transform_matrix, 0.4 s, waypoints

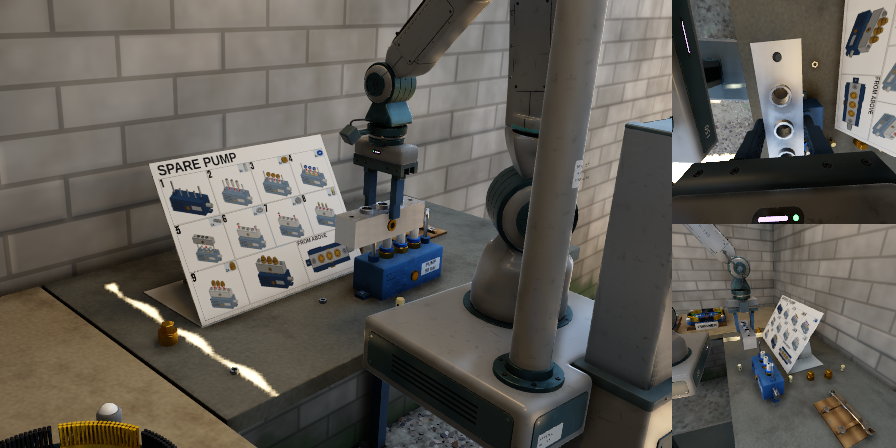R 355 25 199, 0 0 -100, 99 13 0, 48. Base. Camera -537 845 587, 74 -59 -33, -61 -79 4
matrix: -0.128 0.992 0.003 0.355 0.992 0.128 -0.002 0.025 -0.002 0.003 -1.000 0.199; gripper: 0.048
base: 0.000 0.000 0.000

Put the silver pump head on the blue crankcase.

matrix: -0.119 0.993 -0.002 0.361 0.993 0.119 -0.008 -0.098 -0.007 -0.003 -1.000 0.223; gripper: 0.034
